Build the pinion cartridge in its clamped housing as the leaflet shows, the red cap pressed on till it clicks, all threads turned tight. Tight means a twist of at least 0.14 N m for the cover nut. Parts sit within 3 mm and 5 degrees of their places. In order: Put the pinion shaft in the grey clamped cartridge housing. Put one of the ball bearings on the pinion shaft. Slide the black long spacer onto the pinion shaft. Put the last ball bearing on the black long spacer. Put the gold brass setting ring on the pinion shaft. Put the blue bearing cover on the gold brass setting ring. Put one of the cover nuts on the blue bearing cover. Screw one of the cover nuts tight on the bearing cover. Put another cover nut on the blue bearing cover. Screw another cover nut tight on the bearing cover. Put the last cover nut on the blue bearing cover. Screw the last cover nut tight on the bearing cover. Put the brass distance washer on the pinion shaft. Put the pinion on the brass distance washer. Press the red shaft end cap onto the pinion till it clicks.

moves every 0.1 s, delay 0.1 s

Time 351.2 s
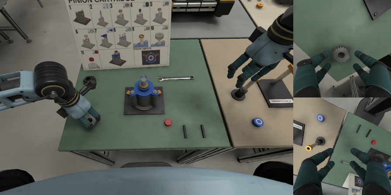C561 R570582311500600500408500460039t519472631i519528631m481528631r481472631e623546260 L445622297500600500581500441057t519537631i519464631m481463631r481537631e378558260

hold
L499509498500501500500
L497518498
L497524498
L498524499
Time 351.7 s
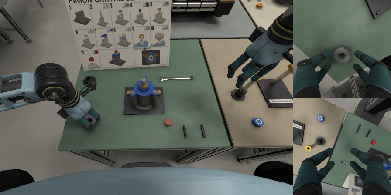C561 R569582311500600500408500460039t519472631i519528631m481528631r481472631e623546260 L444624296500600500580500441057t519537631i519464631m481463631r481537631e378559260

L499517499
hold
hold
hold
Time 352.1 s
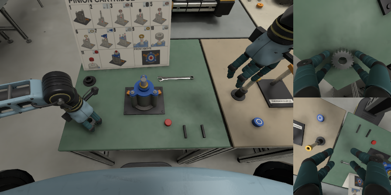C561 R569582311500600500408500460039t519472631i519528631m481528631r481472631e623546260 L444631296500600500580500440057t519537631i519464631m481463631r481537631e378561260

hold
Lt500488500i500511500m500512500r500488500
Lt500497500i500505500m500505500r500495500
Lt500496500
Lt500495500i500505500m500505500r500495500
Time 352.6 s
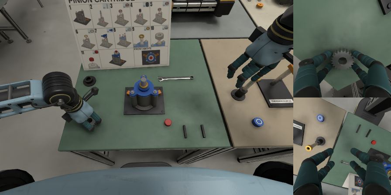C561 R569582311500600500408500460039t519472631i519528631m481528631r481472631e623546260 L444631296500600500580500440045t519531631i519469631m481469631r481531631e378561260

Lt500495500
Lt500495500i500505500
Lt500498499i500505499m500503499r500496499
L500500499t500494498i500511497m500509497r500490497
Lt500490497i500517495m500516495r500484495
Lt500490498r500484496
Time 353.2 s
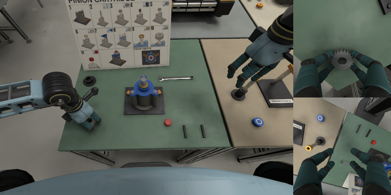C561 R569582311500600500408500460039t519472631i519528631m481528631r481472631e623546260 L444631296500600500580500440040t519528630i519472631m481473631r481528631e378561260

Li500516496
Li500516496
L500493499
L500481499t500494499i500511498m500509498r500490498
L500471499
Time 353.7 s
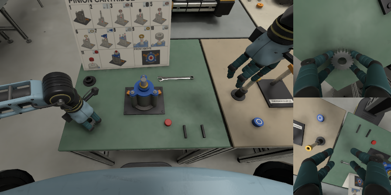C561 R569582311500600500408500460039t519472631i519528631m481528631r481472631e623546260 L444631296500600500580500440038t519527630i519473631m481474630r481527631e378561260

L500467499
L500472499t499493499i500513497m500511498r500488497
L500482499t499492498i500515496m500513497r500486496
Lt500491498i500517496m500514497r500485496
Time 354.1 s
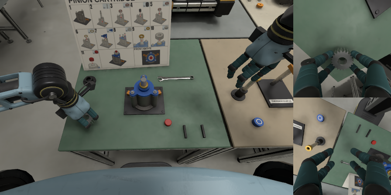C561 R569582311500600500408500460039t519472631i519528631m481528631r481472631e623546260 L444622296500600500580500440039t519527631i519472631m481474630r481527631e377558259

Lm500514496
hold
hold
L501486500
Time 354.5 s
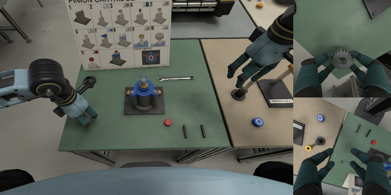C561 R569582311500600500408500460039t519472631i519528631m481528631r481472631e623546260 L444619296500600500580500440038t519527631i519473631m481474631r481527631e377557259

L504472501
L514455506e507487519
L527445511e517486536
R500500499 L545447519e532487556
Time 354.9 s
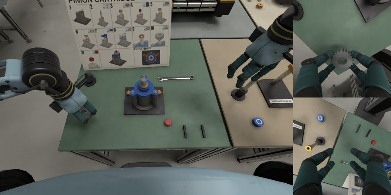C561 R570582311500600500408500460039t519472631i519528631m481528631r481472631e623546260 L446610297500600500580500441038t519527631i519473631m481474631r481527631e378555261

L559455526e544490566
Re500497500 L568464530e557490569
L572469531e563488562
L573472530
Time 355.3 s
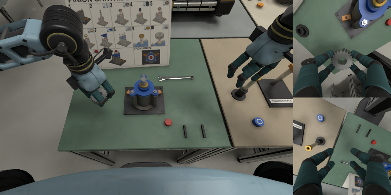C561 R569582311500600500408500460039t519472631i519528631m481528631r481472631e623546260 L464595306499600499580500440038t519527631i519473631m481474630r481527631e390551280

L572474530
L567477528
L559482525
L542495517
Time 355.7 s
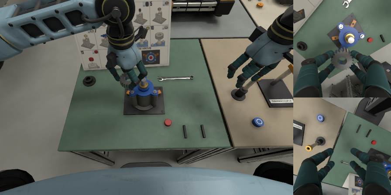C561 R569582311500600500408500460039t519472631i519528631m481528631r481472631e622546259 L488587316499600499580500440038t519527631i519473631m481474630r481527631e413547296

L525506510
L510510504
hold
hold
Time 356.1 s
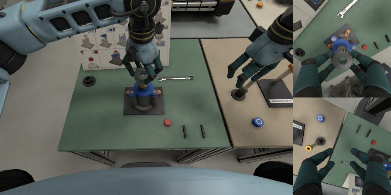C561 R569582311500600500408500460039t519472631i519528631m481528631r481472631e622546259 L496588319499600499580500440038t519527631i519473631m481474630r481527631e424546300

hold
hold
hold
hold
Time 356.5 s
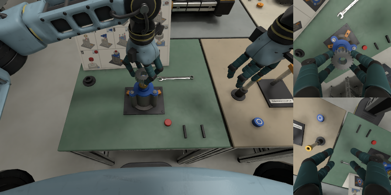C561 R569582311499600500408499460039t519472631i519528631m481528631r481472631e622546259 L497589320500600500580500440038t519527631i519473631m481474630r481527631e424546300

L499499499
Lt499491498i501516495m501513497r501485496
L499501500501502500500
L498504501501506500500
L498508501500508500500
L498510501
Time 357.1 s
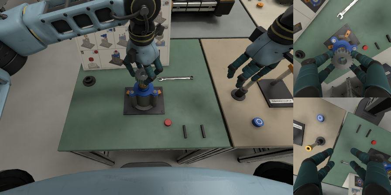C561 R569582311499600500408499460039t519472631i519528631m481528631r481472631e622546259 L497590320500600500578500438038t519527631i519473631m481474631r481527631e424547300

L498513500500503500500
L499515499
L499517499
L499515499
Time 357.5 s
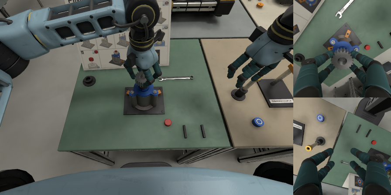C561 R569582311499600500408499460039t519472631i519528631m481528631r481472631e622546259 L496595320500600500576500435038t519527631i519473631m481474631r481527631e423549300

L499512499
hold
hold
hold
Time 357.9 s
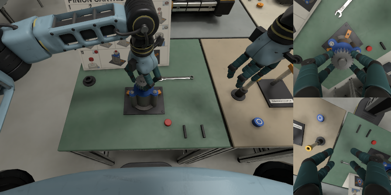C561 R569582311499600500408499460039t519472631i519528631m481528631r481472631e622546259 L496599320500600500576500435038t519527631i519473631m481474631r481527631e423551300

hold
L499500499t500495499i501508498m501507498r501492498
Lt500501500i500501500m500501500r500501500
Lt500502500i500498500m500498500r500502500
Lt500504500i500496500m500496500r500504500
Lt500506500i500493500m500492500r500506500
Lt500507500i500493500m500491500r500507500
L499499499t500504500i500496500m500494500
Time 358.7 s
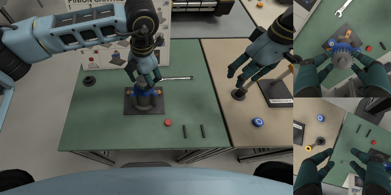C561 R569582311499600500408500460039t519472631i519528631m481528631r481472631e622546259 L496599321500600500576500435046t519531631i519469631m481470631r481531631e423551300

Lr500502500
hold
hold
L499489499
R499498499 L496479499
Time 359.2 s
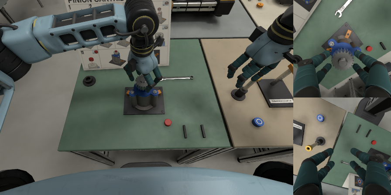C561 R569582311499600500408499460039t519472631i519528631m481528631r481472631e622546259 L496599321500600500576500435054t519535631i519465631m481465631r481535631e423551300

R498498498500501500500 L487474497
R498497498 L473477494
R498497498 L454482490
R497496499500502499500 L439486488
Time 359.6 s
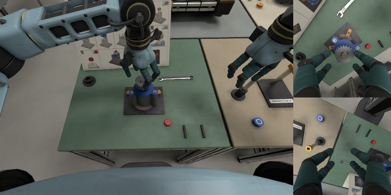C561 R569582311499600500408499460039t519472631i519528631m481528631r481472631e622546259 L494593320500600500576500435054t519535631i519465631m481465631r481535631e420548299

R497494498500503499500 L428489486500500500500
R495494497500506499500 L424490485
R490501495500515500500 L423490485
R482512492500526500500 L423490484
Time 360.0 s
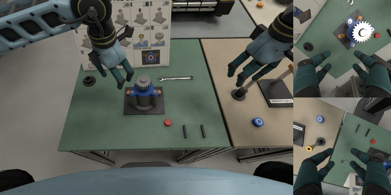C561 R569580311500600500407500463039t519472631i519528631m481528631r481472631e622545260 L472588316501600501576500435054t519535631i519465631m481465631r481535631e401548290

R473524489500540500500 L423491485
R467532486500549500500 L423491484
R463536484500556500500 L425491485
R462538483501558501500e491507520 L429491485
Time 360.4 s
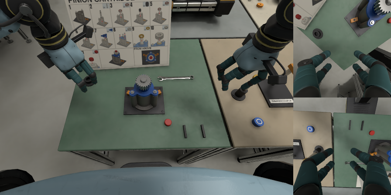C561 R561586308500600500400500501040t519472631i519528631m481528631r481472631e621546263 L447585312501600501576500435054t519535631i519465631m481465631r481535631e383548272

R461539483501560501500e487508523 L442493488
R461539483501560501500e486509525 L457495491
R461539483500560501500 L475497494
R461539484500560501500
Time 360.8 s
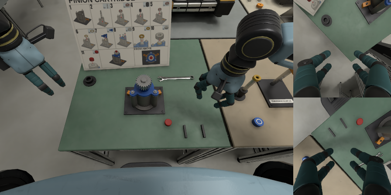C561 R549599303501600500422501563040t519472631i519528631m481528631r481472631e618549271 L427582308501600501576500435054t519535631i519465631m481465631r481535631e375547255

R461540483500560501500
R462539483501559501500
R464537484501556501500
R467533485501551501500e474521522
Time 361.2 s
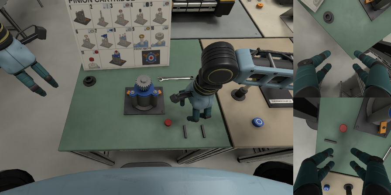C561 R536613298501600499480501598040t519472631i519528631m481528631r481472631e610556281 L424582308500600501576500435054t519535631i519465631m481465631r481535631e374547253

R473527488501541502500
R481519491501530501500
R489511495501517501500
R496505497500508501500
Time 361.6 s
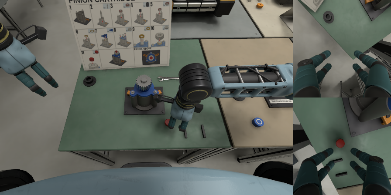C561 R526622294500600500530500595040t519472631i519528631m481528631r481472631e602562287 L424582307500600501576500435054t519535631i519465631m481465631r481535631e375547253

hold
hold
hold
hold
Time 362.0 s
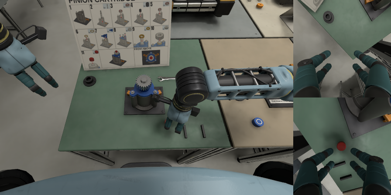C561 R525624294500600500536500593040t519472631i519528631m481528631r481472631e601563288 L424582307500600501576500435054t519535631i519465631m481465631r481535631e374547253

hold
hold
hold
hold
L502499499
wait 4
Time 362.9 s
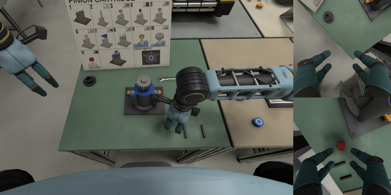C561 R525624294500600500536500593040t519472631i519528631m481528631r481472631e601563288 L425582307500600500576500435054t519535631i519465631m481465631r481535631e375547253

R502508498
R502517498 L500500499
R502524498
R501524499
R501517499
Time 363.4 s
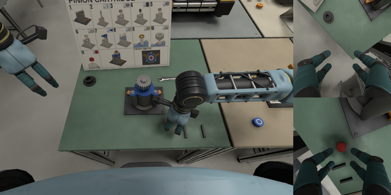C561 R526628293500600499536501593040t519472631i519528631m481528631r481472631e602565287 L425582308500600501576500435054t519535631i519465631m481465631r481535631e374547253

hold
hold
hold
hold
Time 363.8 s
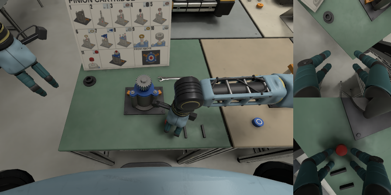C561 R526632293500600500536501593040t519472631i519528631m481528631r481472631e601567287 L424582308500600501576500435054t519535631i519465631m481465631r481535631e374547253

Rt500511500i500488500m500488500r500512500
hold
Rt500503500i500498500m500498500r500502500
Rt500506498i500489497m500489497r500511497 L501499499
Rt500516494i500475489m500477490r500523490
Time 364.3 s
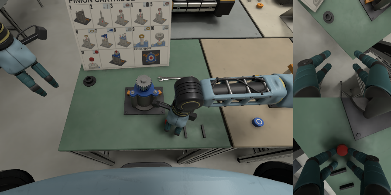C561 R526632293500600500536501593025t519480631i519521631m481519631r481481631e601567287 L424582308500600501576500435054t519535631i519465631m481465631r481535631e375547253

Rt500525488i500463479m500465480r500535480
Ri500464479m500472482
Rt500524489i500464480m500479487r500520487
R500493499t500522491i500465481m500481489r500519489
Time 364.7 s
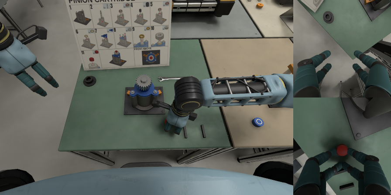C561 R526632293500600500536500593021t519482630i519519631m481505626r481495625e601567287 L425582308500600500576500435054t519535631i519465631m481465631r481535631e375547253

R500482499r500518490
R500472499t500521491i500466482m500482490
R501468498i500467483m500483490r500517490
R501473499t500520492i500468484m500484491r500516491
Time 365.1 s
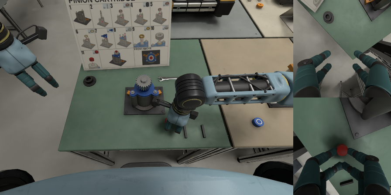C561 R526628293500600500536500593021t519482630i519519631m481505626r481495626e602566287 L425582308500600500576500435054t519535631i519465631m481465631r481535631e375547253

Rt500519493i500469485m500485492r500515492
R500493499i500470485m500486492
Rt500518493i500471486r500514492
Rm500487493r500513493
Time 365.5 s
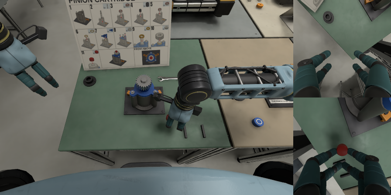C561 R526621293500600500536500593021t519482630i519519631m481505627r481495626e602563287 L425582308500600501576500435054t519535631i519465631m481465631r481535631e375547253

Rt500517494i500473488m500488494r500512494
R501498499t500516494m500489494r500511494
R500488500i500474488e499492503
R499475501i500475489m500490495r500510495e498486505
R493458506t500515495
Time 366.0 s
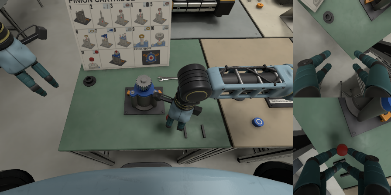C561 R526620293500600500536500593021t519482630i519519631m481506627r481494627e602562288 L425582308500600500576500435054t519535631i519465631m481465631r481535631e374547253

R486445513
R476441525500500499500
R467443535
R459450542i500476490m500491496r500509496
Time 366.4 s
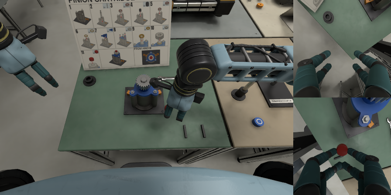C561 R522604297500600500536500593021t519481630i519519631m481506627r481494627e598555292 L425582308500600501576500435054t519535631i519465631m481465631r481535631e374547253

R455457545t500514495i500477490m500492496r500508496
R458467542
R465479536i500477491
R476495524
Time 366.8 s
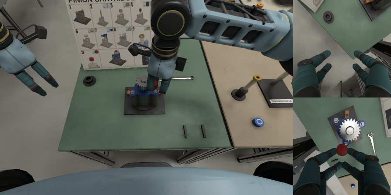C561 R510591310501600499536500593021t519481630i519519631m481506627r481494627e582548301 L425582307500600500576500435054t519535631i519465631m481465631r481535631e375547253

R487508514
R495512506
Rt500513496i500478491m500493497r500507497
hold
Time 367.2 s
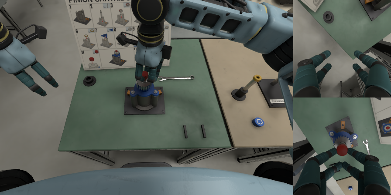C561 R502590318501600499536500593021t519481630i519519631m481506627r481494627e575548303 L425582307500600501576500435054t519535631i519465631m481465631r481535631e375547253

R500500499501500501500
hold
R501500499
Rt500512496i500480492m500494497r500506497
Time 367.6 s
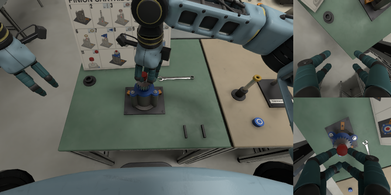C561 R502590318500600500536500593022t519481631i519519631m481506627r481494627e575548303 L425582307500600501576500435054t519535631i519465631m481465631r481535631e375547253

Rm500495497r500505497
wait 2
R502505499502500500500
R502510499503500501500e504500499
R503513498t500513496i500479492m500493497r500507497e504502499
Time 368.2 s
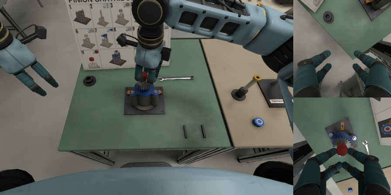C561 R502591318500600501536499593022t519481631i519519631m481506627r481494627e576549303 L425582307500600501576500435054t519535631i519465631m481465631r481535631e375547253

R502512499 Le500499500
R502510499
R501509499
R501509499
